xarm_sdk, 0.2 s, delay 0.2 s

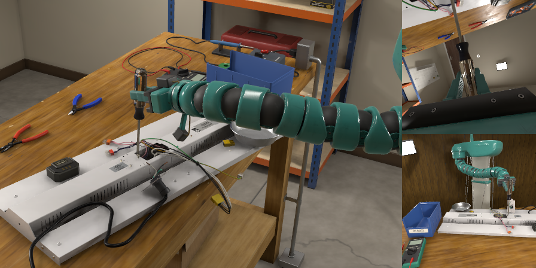R 562 590 229, 83 51 -24, -52 86 3, 25. Camera -632 849 808, 82 -29 -49, -31 -95 3
arm.set_servo_cartesian([562.2, 589.6, 228.6, 173.6, 75.8, -155.0])
arm.set_gripper_position(196)

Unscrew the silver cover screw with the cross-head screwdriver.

arm.set_servo_cartesian([568.4, 595.8, 223.3, 180.2, 73.1, -136.3])
arm.set_gripper_position(3)
